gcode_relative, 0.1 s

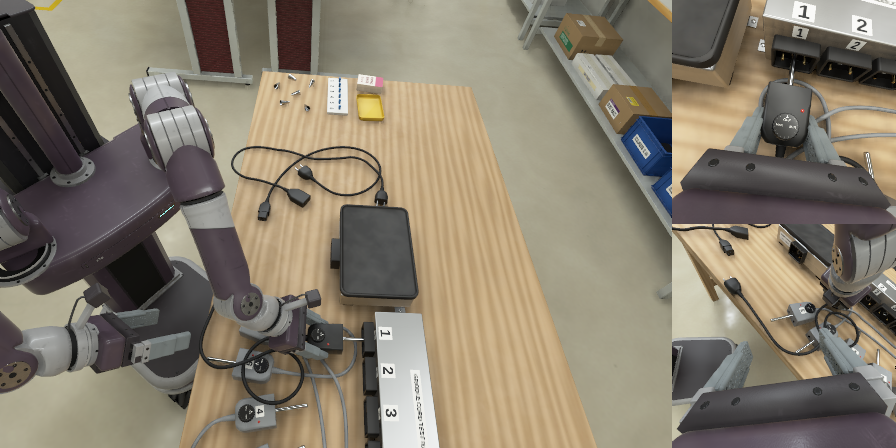R 385 -115 121, 24 74 -62, 93 0 36, 94. L 595 66 28, 51 38 -77, 59 -81 -1, 54. Camera 741 -182 799, -30 52 -80, 81 58 8

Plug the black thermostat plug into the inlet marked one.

T2 G91 G1 X3.5 Y3.6 Z-0.4 A0.0 B0.0 C0.0 S44.5
